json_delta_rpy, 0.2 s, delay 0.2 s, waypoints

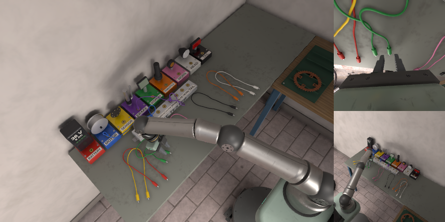R 620 243 46, -37 -15 -92, 38 -93 0, 28. Camera 277 479 1117, 39 -32 -86, -72 -69 -7

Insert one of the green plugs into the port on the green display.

{"arm": {"position": {"x": 1.5, "y": -0.3, "z": -16.3}, "rotation": {"roll": 0.2, "pitch": -0.3, "yaw": -0.1}}}
